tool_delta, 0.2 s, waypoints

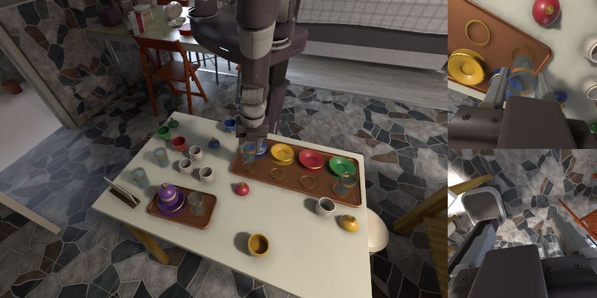R -444 333 1073, 0 100 0, -62 0 79, 94. L 69 523 473, 1 100 1, -100 1 4, 45. Base. Camera 1433, -3 74 67, 100 4 0

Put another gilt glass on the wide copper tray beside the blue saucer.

R500500500 L500499504500500500491 B500500500
